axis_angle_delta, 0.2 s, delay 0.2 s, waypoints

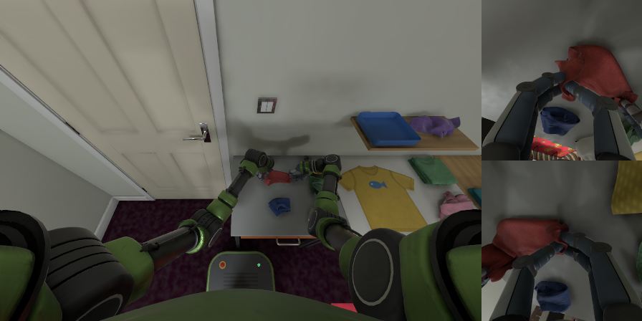R 573 -311 828, 8 33 -94, -22 -91 -34, 0, tips 0 -5 145, 12 7 146, -12 7 146. L 551 -128 875, 0 0 -100, 50 -87 0, 0, tips 0 12 144, 12 -2 146, -12 -3 146. Base. Head 0 55. Camera 107 -2 1668, 57 0 -82, 0 -100 0

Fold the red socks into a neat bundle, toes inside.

right position: 0.0 0.0 0.0; rotation: -0.06 -1.00 -0.01 0.6; thumb: 0.0 2.9 -2.0; index: 0.0 -2.3 -1.3; middle: 0.0 -2.5 -1.4
left position: 0.4 -0.7 0.0; rotation: -0.93 -0.32 -0.16 0.1; thumb: 0.0 -2.9 -1.6; index: 0.0 2.1 -1.3; middle: 0.0 2.4 -1.4
base: 0.0 0.0 0.0
